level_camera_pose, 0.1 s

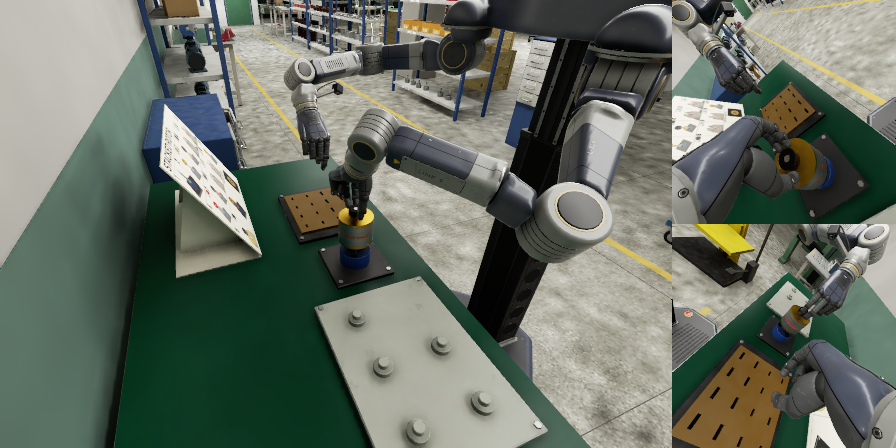R -47 409 880, 0 100 0, 35 0 -94, 14, tips 15 27 124, 15 67 125, 6 43 74, -10 40 66, -21 39 59. L 40 411 646, 0 100 -1, 29 -1 -96, 37, tips 16 -21 124, 24 -72 125, 6 -73 125, -10 -40 61, -21 -39 55. Base. Camera 564, -1 58 82, 100 1 0
R488602470500600500535500406014t500500500i500500500m500500500r500500500l500500500 L510603412500600499529499404037t500500500i500500500m500500500r500500500l500500500 B500500500

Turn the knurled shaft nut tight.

R488602470500600500535500406013m500500499 L510603412501600500568500427037t499500500i500499500r500500502l500500501
